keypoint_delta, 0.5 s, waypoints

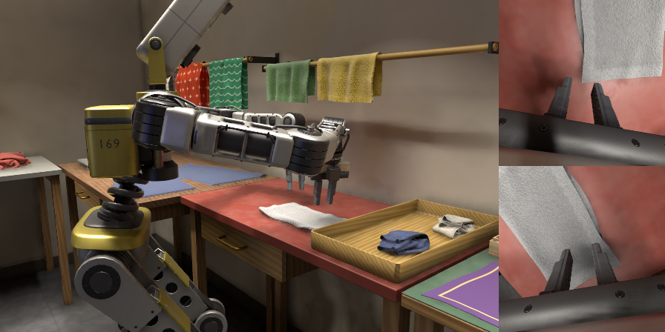R 204 304 1099, -7 98 19, 96 1 28, 29. L 145 304 1269, 2 99 -16, -96 -3 -28, 29. Base. Camera 1130, 0 18 98, 100 2 0

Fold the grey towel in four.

R406486513521499536532497492 L503484504484503529496501486 B500500500
